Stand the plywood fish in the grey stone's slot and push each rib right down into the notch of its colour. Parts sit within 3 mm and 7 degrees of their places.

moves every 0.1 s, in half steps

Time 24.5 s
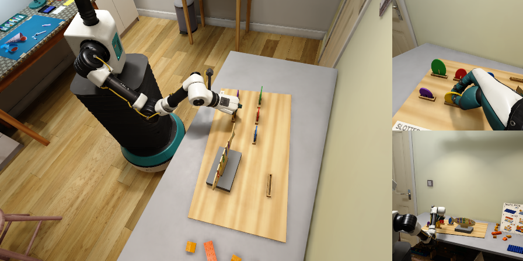C557 R518691403523586546593494464000t515537624i523551626m506553625r490540561l479540555e419695408

R499490503t503519492i498490495m500492495r500500497l500500498
R499474503t504530486i496485493m499487493
R499454503t505532484i495484492m499486492r500501498l500501498
R498440501i495483492r500501498
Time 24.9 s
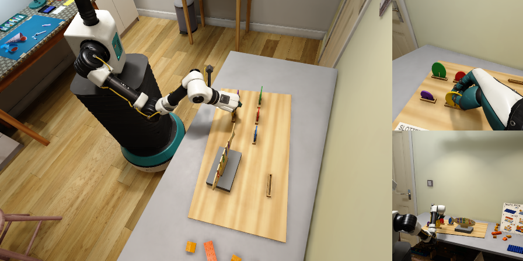C557 R519687403523586546593494464000t514539624i523551626m503552624r490540559l479540553e421693408

R494428487500508500500i496482491
R486418469500522500500r499501498l500501499
R481422454502532499500
R477436447502536499500
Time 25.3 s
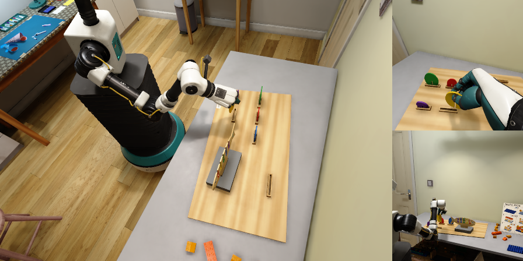C557 R516671396530585542586495449000t515538624i523551625m502551624r490542556l478541551e425688405

R477446442502538499500t504532484r500502499l500501499
R477450442502540499500
R478450444502540499500
R478452444501540497500
